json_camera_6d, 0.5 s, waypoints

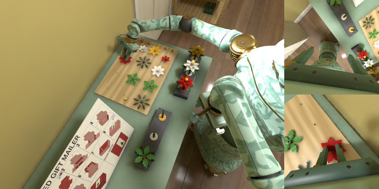R -110 -241 1163, -35 69 64, -65 -67 37, 26. L 226 91 645, 4 45 89, -24 -86 45, 110. Base. Camera 1696, -4 -45 -89
{"right": {"position": [-0.110, -0.241, 1.163], "rotation": [-0.679, 0.284, -0.677, -0.648, -0.665, 0.370], "gripper": 0.026}, "left": {"position": [0.226, 0.091, 0.645], "rotation": [-0.970, 0.230, -0.074, -0.238, -0.862, 0.447], "gripper": 0.110}, "base": [0.000, 0.000, 0.000]}

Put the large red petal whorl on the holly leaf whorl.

{"right": {"position": [-0.110, -0.240, 1.164], "rotation": [-0.677, 0.292, -0.675, -0.653, -0.661, 0.369], "gripper": 0.022}, "left": {"position": [0.226, 0.091, 0.645], "rotation": [-0.970, 0.229, -0.074, -0.238, -0.862, 0.447], "gripper": 0.110}, "base": [0.000, 0.000, 0.000]}
